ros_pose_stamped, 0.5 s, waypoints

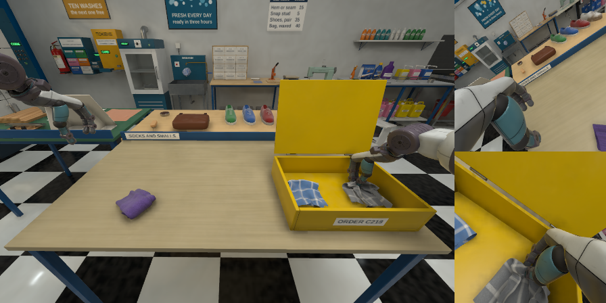R 789 -541 38, -18 -1 -98, 98 1 -18, 0, tips 21 50 153, 33 66 154, 9 66 156. L 801 521 253, 0 0 -100, -100 1 0, 60, tips 21 -18 153, 34 -98 154, 9 -98 154. Base. Head 0 32. Camera 247 0 519, 85 0 -52, 0 -100 0
right_pose: {position: {x: 0.7888, y: -0.5406, z: 0.0384}, orientation: {x: -0.700, y: -0.709, z: 0.066, w: 0.061}}
right_gripper: {position: 0.0000}
right_thumb: {thumb_x: 0.0214, thumb_y: 0.0496, thumb_z: 0.1532}
right_index: {index_x: 0.0334, index_y: 0.0656, index_z: 0.1542}
right_middle: {middle_x: 0.0092, middle_y: 0.0661, middle_z: 0.1555}
left_pose: {position: {x: 0.8011, y: 0.5208, z: 0.2530}, orientation: {x: 0.705, y: -0.709, z: -0.001, w: 0.003}}
left_gripper: {position: 0.0598}
left_thumb: {thumb_x: 0.0210, thumb_y: -0.0180, thumb_z: 0.1530}
left_index: {index_x: 0.0339, index_y: -0.0984, index_z: 0.1542}
left_middle: {middle_x: 0.0091, middle_y: -0.0980, middle_z: 0.1545}
base: {forward: 0.0000, left: 0.0000, turn_left: 0.000}
head: {pan: -0.001, tilt: 0.550}

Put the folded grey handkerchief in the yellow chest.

right_pose: {position: {x: 0.7883, y: -0.5407, z: 0.0393}, orientation: {x: -0.700, y: -0.709, z: 0.065, w: 0.059}}
right_gripper: {position: 0.0313}
right_thumb: {thumb_x: 0.0212, thumb_y: 0.0316, thumb_z: 0.1528}
right_index: {index_x: 0.0332, index_y: 0.0834, index_z: 0.1544}
right_middle: {middle_x: 0.0092, middle_y: 0.0833, middle_z: 0.1547}
left_pose: {position: {x: 0.8003, y: 0.5205, z: 0.2536}, orientation: {x: 0.705, y: -0.709, z: 0.000, w: 0.003}}
left_gripper: {position: 0.0601}
left_thumb: {thumb_x: 0.0211, thumb_y: -0.0177, thumb_z: 0.1530}
left_index: {index_x: 0.0339, index_y: -0.0986, index_z: 0.1543}
left_middle: {middle_x: 0.0091, middle_y: -0.0980, middle_z: 0.1544}
base: {forward: 0.0002, left: 0.0000, turn_left: 0.000}
head: {pan: -0.003, tilt: 0.550}
